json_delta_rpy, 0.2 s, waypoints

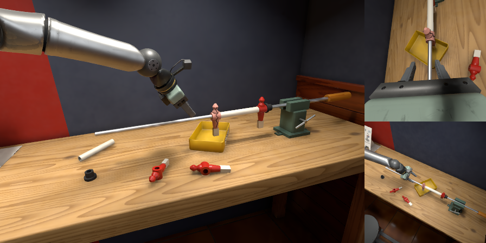R 585 -415 166, 30 -57 -77, -95 -10 -30, 50. Base. Camera -100 -237 383, 92 -20 -35, -24 -97 -7

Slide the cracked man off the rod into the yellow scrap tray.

{"arm": {"position": {"x": -7.6, "y": -43.5, "z": -9.5}, "rotation": {"roll": 0.4, "pitch": -1.8, "yaw": -3.5}}, "base": {"forward": 0.0, "left": -0.1, "turn_left": 0.0}}
